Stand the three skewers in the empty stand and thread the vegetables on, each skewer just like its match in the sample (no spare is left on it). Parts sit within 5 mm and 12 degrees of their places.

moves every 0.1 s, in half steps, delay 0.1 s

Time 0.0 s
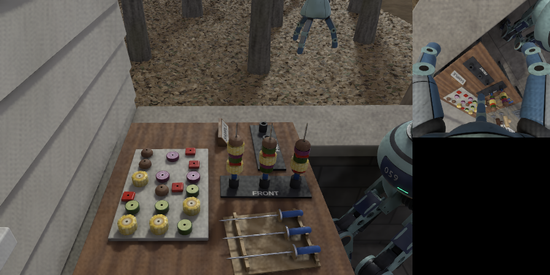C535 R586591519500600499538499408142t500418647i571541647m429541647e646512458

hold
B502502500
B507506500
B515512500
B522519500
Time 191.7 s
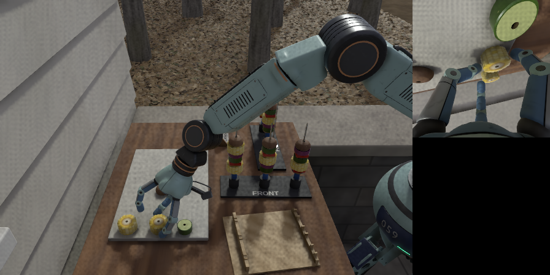C535 R464659390450585482455457422056t500492647i555532647m467519647e564552395

R500500500
hold
Ri494497501
hold
Ri494496501
Ri494496501
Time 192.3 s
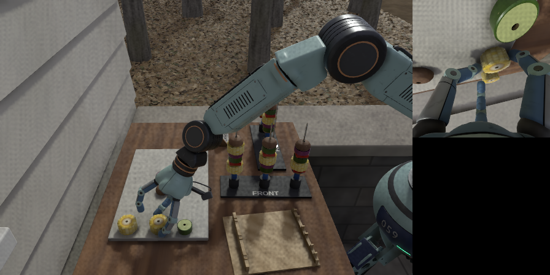C535 R464659390450585482455457422053t500492647i550529648m467519647e564552395

Ri495497500
Ri496498500
Ri495497500
Rt500500499i494497500
hold
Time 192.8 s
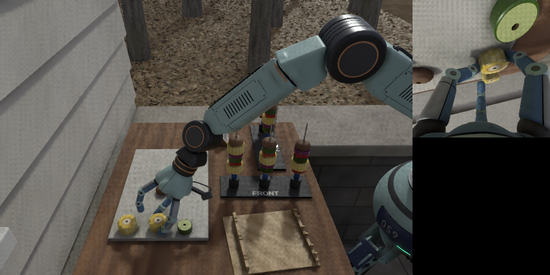C535 R464659390450585483455457422051t500492647i547527648m467519647e564552395

hold
R500476500
R501450503t500502500
R510424514502502501500
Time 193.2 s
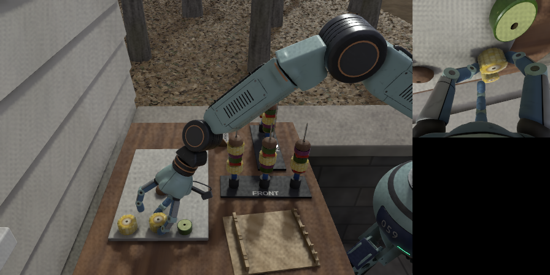C535 R463657390450585482455457422050t500491647i546527648m467519647e564551395

R521410526503506499500
R534404544501508498500
R546408561500510500500
R555412572500512500500
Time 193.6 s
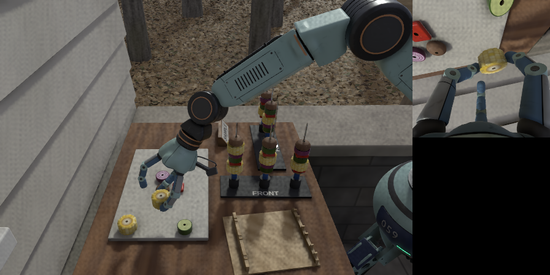C535 R468639396450585485452458423050t500491647i545527648m467519647e573540396

R560418576501512498500
R563424581503514499500
R565430579502514501500
R572434579500514500500
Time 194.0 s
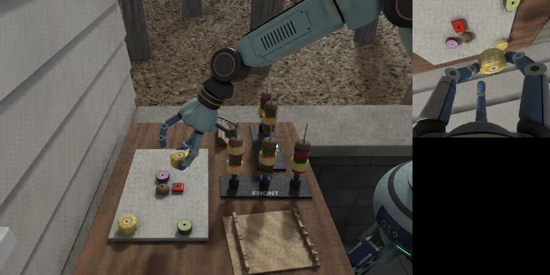C535 R482619414448585491444458429050t500491647i545527648m467519647e591524400

R578440577501514498500
R586446573503514499500
R593452571503514499500
R599460567501514498500
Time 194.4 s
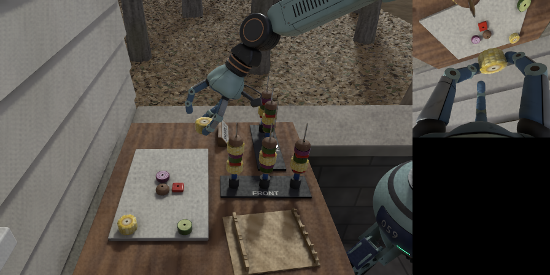C535 R499606431447585497437458434050t500491647i545527648m467519647e607516399

R602466563501514498500
R609474560501514498500
R610480556501514498500
R611484554503512499500
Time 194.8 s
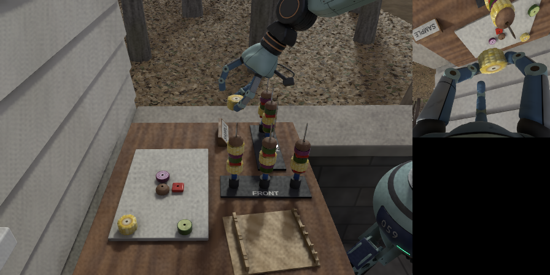C535 R522599444447585502431458441050t500491647i545527648m467519647e622511394

R608488551503510499500
R593496544501508498500
R573502535501506498500
R545510523501504498500
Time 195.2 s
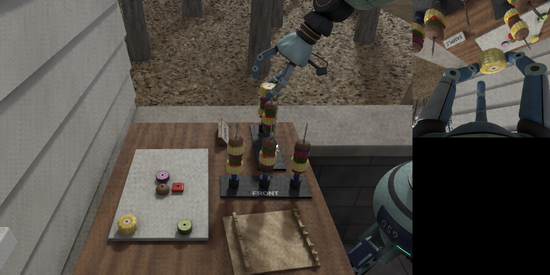C535 R542596453447585506427459445050t500491647i545527648m467519647e628510389

R524514512
R509510505
hold
hold
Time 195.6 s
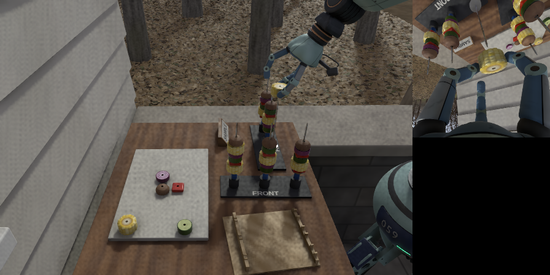C535 R548599457448585507426459447050t500491647i545527648m467519647e629510388

hold
R500510500
R500520500
R500526500
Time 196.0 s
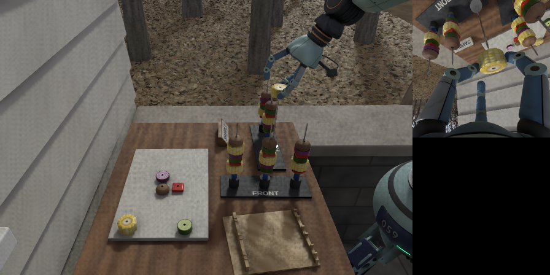C535 R548601457448585507426459447050t500491647i545527648m467519647e629510389

R501526498
R501520498
R500514500
R500508500
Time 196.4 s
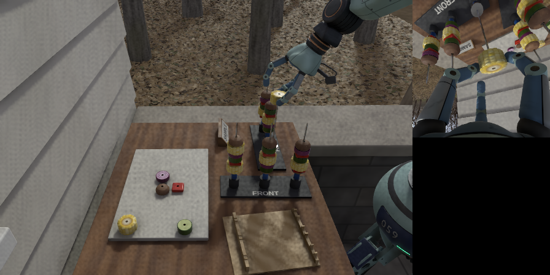C535 R548605457448585507426459447050t500491647i545527648m467519647e627510391

hold
hold
hold
R500516500
R500536500
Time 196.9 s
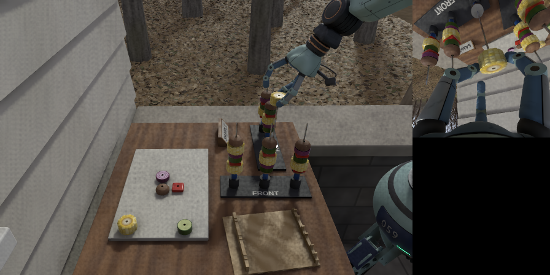C535 R548606457448585507426459447050t500491647i545527648m467519647e627510391

R497554501
R499566502
R502572501
R502570501
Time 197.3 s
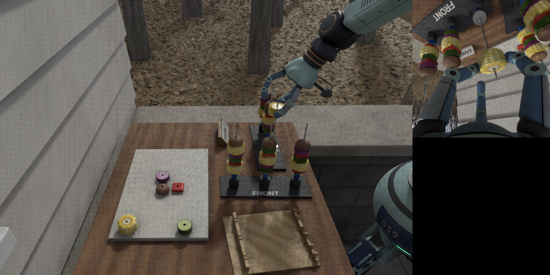C535 R548618457448585507426459447050t500491647i545527648m467519647e621511398

R500570500
R500570500
R500570500
R501562503
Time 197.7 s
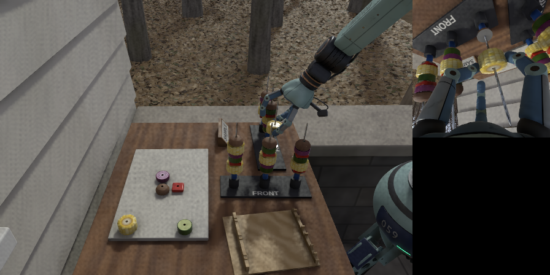C535 R549632457448585507426459447050t500491647i545527648m467519647e614513404

R502546501
R500528500
R500514500
hold
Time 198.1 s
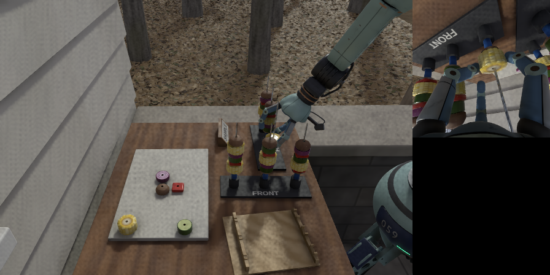C535 R549643457448585507426460447050t500491647i545527648m467519647e607517411

hold
hold
Rt500502499i506504500
Rt500503498
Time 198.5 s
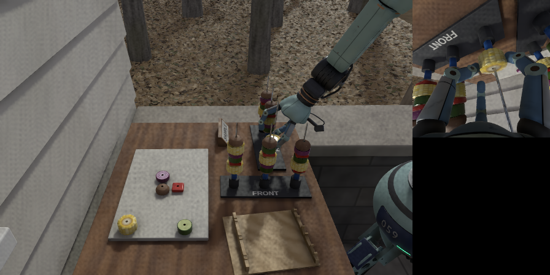C535 R549643457448585507426460447050t500491647i546527648m467519647e607517411

Rt500503498i506504500
Rt500501499i505503499
Rt500499501i503501499
hold
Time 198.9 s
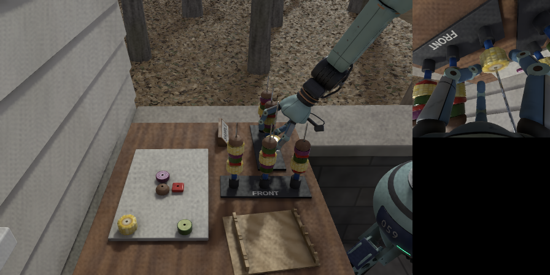C535 R549643457448585507426460447054t500494645i553532648m467519647e607517411

hold
Ri500499499
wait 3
R521498498
R542494499
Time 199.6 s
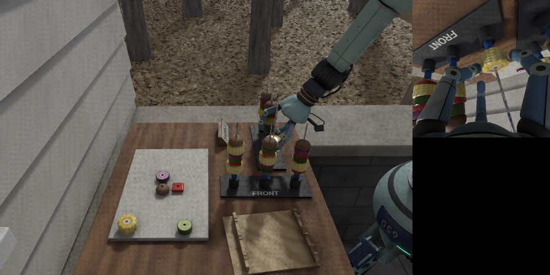C535 R551643457448585507426460447055t500492647i553531647m467519647e608516411

R547490496500502500500
R539486496
R509468497500502500500
R474450496
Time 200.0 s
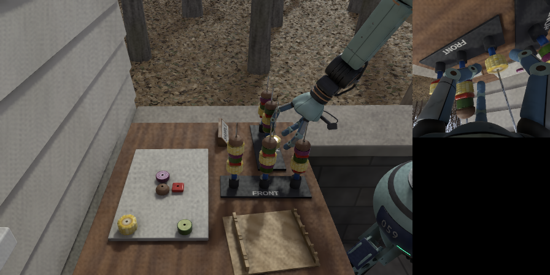C535 R558640456448585508425459448055t500492647i553531647m467519647e612514408

R443434495500504500500
R422424494500506500500
R412420493498506499500
R408420494498506499500
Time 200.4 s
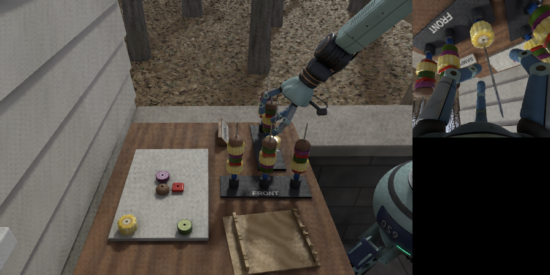C535 R542623455449585510423460450055t500492647i553531647m467519647e618512399

R406426493499508502500
R403432488499508502500
R397440482497508501500
R394452477497508501500
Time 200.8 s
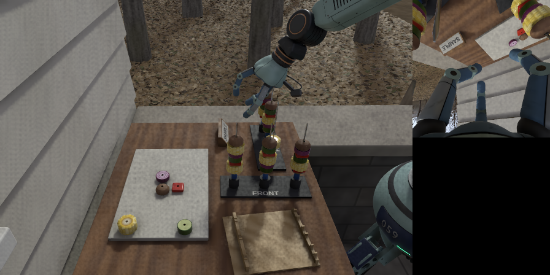C535 R521608453449585512421459455055t500492647i553531647m467519647e614513399

R390470470499508502500
R389488461499508502500
R394512452499508502500
R402534446499508502500
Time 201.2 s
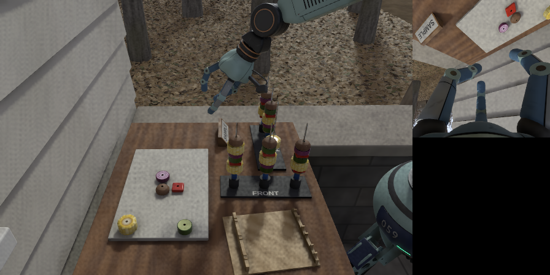C535 R500604446450585514418459459055t500492647i553531647m467519647e605516401

R411552443499508502500
R418566441499508502500
R426578443499506502500
R433586447497506501500
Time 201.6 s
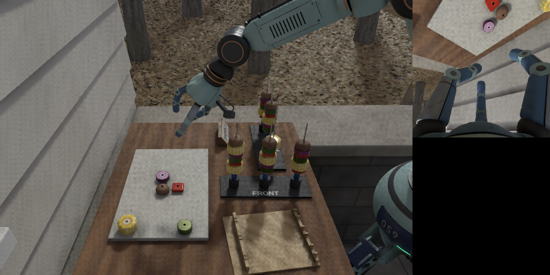C535 R479619432451585518416459464055t500492647i553531647m467519647e586528401

R441594454497506501500
R452602460499504502500
R465600470
R478590483
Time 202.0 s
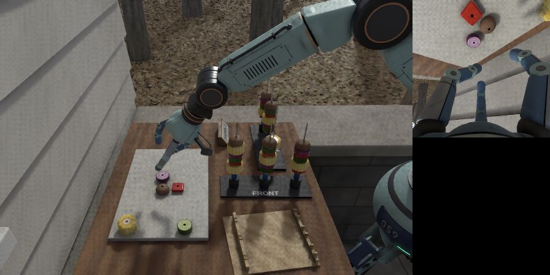C535 R469637424451585519415459467055t500492647i553531647m467519647e575538399

R490570493
R497548497
R502524501
hold
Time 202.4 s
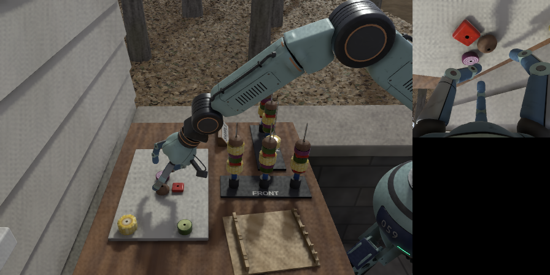C535 R466650422451585519415458467055t500492647i553531647m467519647e568546399

hold
R500500500
Ri496498500
hold
Ri496498500
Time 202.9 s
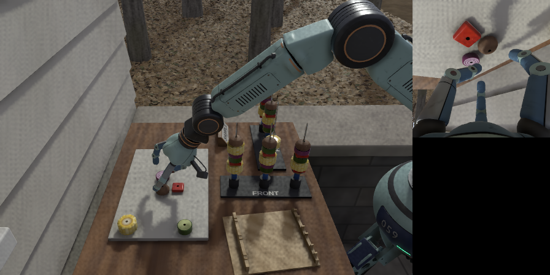C535 R466651422451585519415458467054t500492647i552530647m467519647e568546399

hold
hold
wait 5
R500514500
R500526500
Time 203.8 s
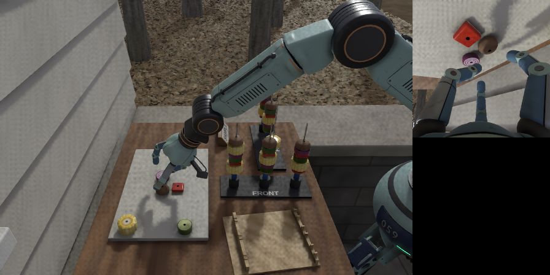C535 R466651422451585519415458467052t500492647i549528647m467519647e568546399

R501534498
R501534498
R500528500
R500520500
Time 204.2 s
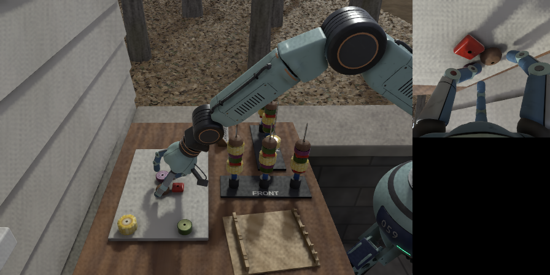C535 R467658422451585519415458467052t500492647i549528647m467519647e565550399

hold
R500502500
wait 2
Ri494496500
hold
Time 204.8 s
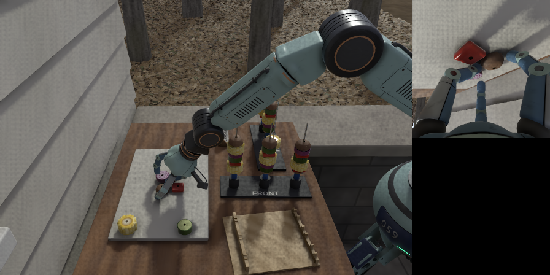C535 R467660422451585518415458467052t500492647i549528647m467519647e564551399

hold
hold
hold
hold
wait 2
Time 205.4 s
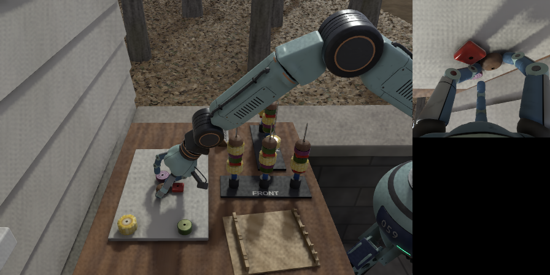C535 R467660422451585519415458467047t500492647i543525647m467519647e564551399

hold
Ri494497500
hold
Ri494497500
Rt500499500i494496500
hold
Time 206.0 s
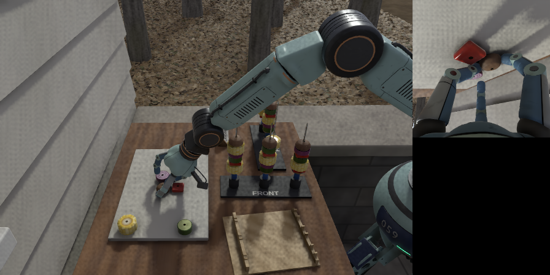C535 R467660422451585519415458467045t500492647i539523647m467519647e564551399

Rt500500499
Ri496497499
Rt500502499
Rt500503500
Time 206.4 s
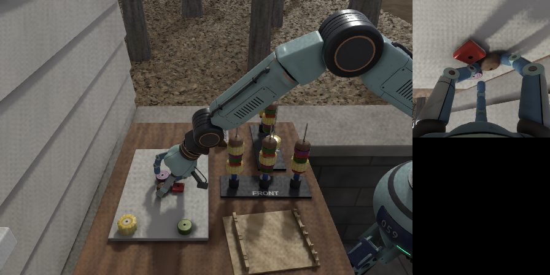C535 R467660422451585519415458467045t500491646i538523647m467519647e564551399

hold
hold
hold
R500486500
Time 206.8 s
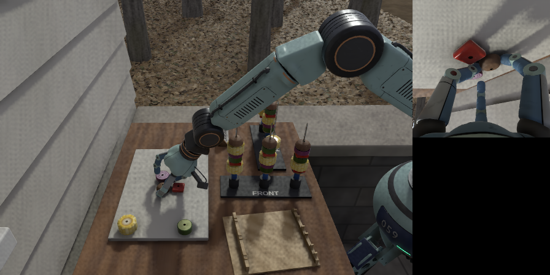C535 R467660422451585519415458467044t500492647i539523647m467519647e564551399

R498474499
R488470490
R475478480
R460490468
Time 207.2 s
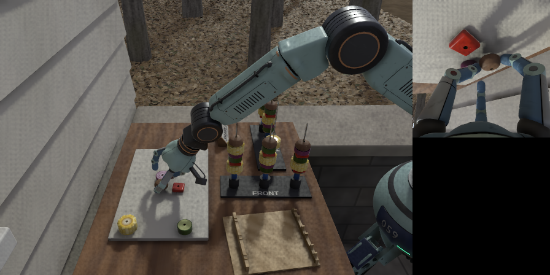C535 R465654420451585519416458467044t500492647i539523647m467519647e566549399

R449500461
R458510466
R474518477
R487524489
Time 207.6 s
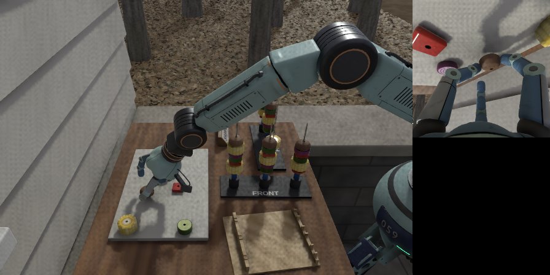C535 R455656413451585519415459467044t500492647i539523647m467519647e561557396

R494526498
R500516500
R502506501
hold
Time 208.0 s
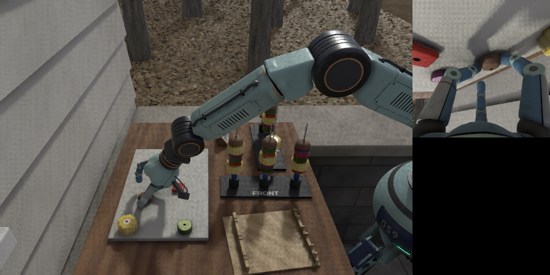C535 R455660412451585519415458467044t500492647i539523647m467519647e559559396

hold
Rt500500499i506504500
Rt500500498
Ri506503500
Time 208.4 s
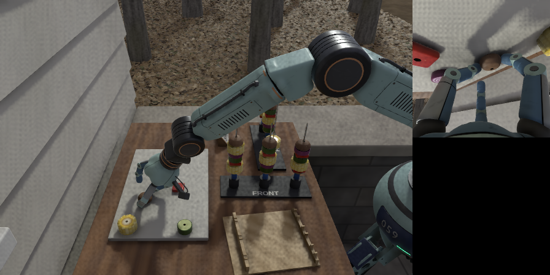C535 R455660413451585519415458467046t500492647i541525647m467519647e559559396

Ri506503500
Rt500500501
hold
hold
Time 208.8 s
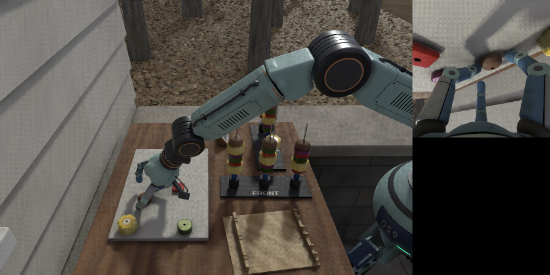C535 R455660413451585519415458467051t500492646i548528647m467519647e559559396

hold
hold
R501482503500502500500
R505460506500506500500
R510446507501520498500
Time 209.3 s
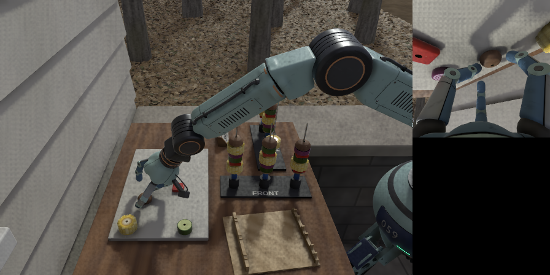C535 R455656413451585519415458468052t500492646i548528647m467519647e561557396

R518442508501538498500
R532450506500552500500
R545464504500558500500
R553476504500560500500
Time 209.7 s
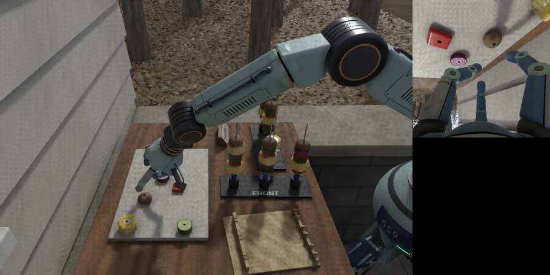C535 R462645415461585535409459499052t500492646i548528647m467519647e564551392

R555486505501562498500
R554498509501560498500
R555508511501558498500
R550518514501554498500
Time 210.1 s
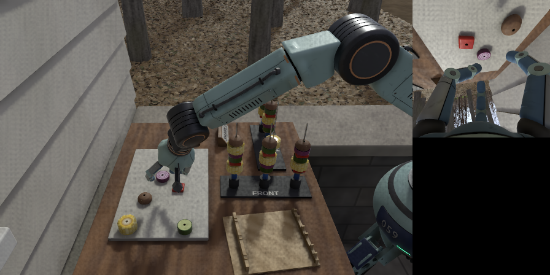C535 R473643417478585547415459534052t500492646i548528647m467519647e565550389

R539526515503546499500
R522532511500532500500
R509530505500520500500
R504518501500510500500
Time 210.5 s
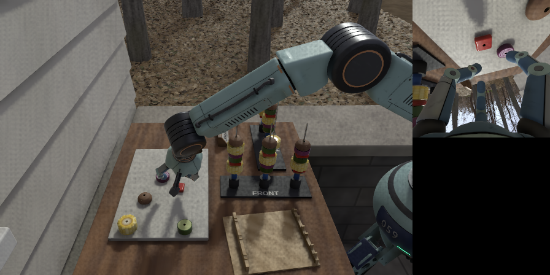C535 R481650420494585552430459558052t500492646i548528647m467519647e562555389

hold
hold
hold
R500512500500498500500
R502526501500496500500
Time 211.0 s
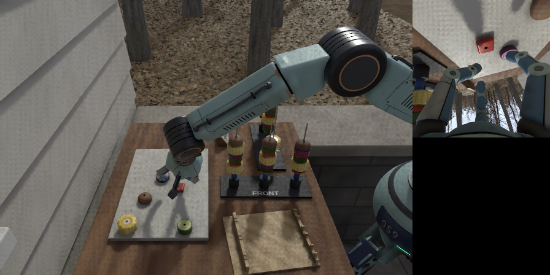C535 R481650420494585552431459559052t500492646i548528647m467519647e562556389

R502534501500494500500
R502534501
R500528500500498500500
R500520500
